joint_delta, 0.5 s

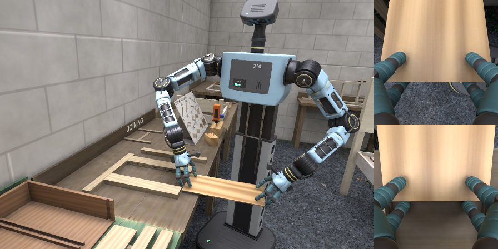R joints 59 39 -99 87 85 -52 27, 410 -113 802, -11 31 -94, 95 32 -1, 76, tips 19 -46 131, 19 46 131, -19 46 130, -19 -46 131. L joints -28 40 -10 109 70 -51 19, 309 187 796, 21 -61 -76, -95 -32 -1, 76, tips 19 46 131, 19 -46 131, -19 -46 131, -19 46 131. Torso joints 795. Base. Camera 1227 416 1376, -79 -53 -31, -57 82 4

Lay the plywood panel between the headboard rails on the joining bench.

R499507503502508499485499t500500500i500500501m500499501r500500501 L493494495514480505521499t500499500i500500500m500500500r500501500 B500500500
